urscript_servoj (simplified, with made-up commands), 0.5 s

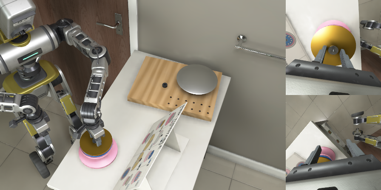R joints 126 32 -122 101 -62 75 147, 441 -141 172, 1 1 -100, -100 0 -1, 82. L joints 96 5 -99 52 100 -87 -45, 559 32 106, 0 0 -100, -100 3 0, 44. Torso joints 406. Base. Camera 1268 -266 1307, -50 40 -77, 63 78 -1
right: servoj([2.1990, 0.5605, -2.1297, 1.7564, -1.0821, 1.3022, 2.5571])
right: rq_move(65)
left: servoj([1.6717, 0.0850, -1.7287, 0.9069, 1.7484, -1.5155, -0.7922])
left: rq_move(153)
set_torso([0.406])
set_base([0.000, 0.000, 0.0000])

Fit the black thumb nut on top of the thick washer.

right: servoj([2.1991, 0.5577, -2.1291, 1.7555, -1.0815, 1.3027, 2.5587])
left: servoj([1.7105, 0.1617, -1.7038, 0.9869, 1.7536, -1.5540, -0.7865])
set_base([0.000, 0.000, -0.0002])
